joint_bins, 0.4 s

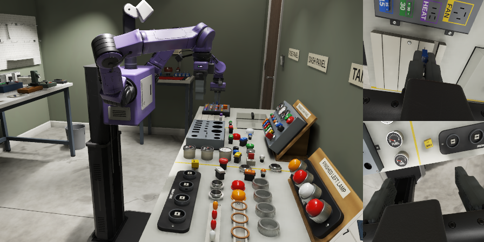R joints 168 51 32 103 -9 -117 70, 430 -311 304, 0 0 -100, 0 -100 0, 94. L joints 152 11 -25 101 18 -57 76, 463 444 106, 0 -1 -100, 100 0 0, 8. Torso joints 710. Base. Camera 535 -1384 520, -16 94 -29, 99 17 1

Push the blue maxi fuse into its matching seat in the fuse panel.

128 128 128 128 128 128 128 255 106 165 116 75 126 107 111 0 128 128 128 128
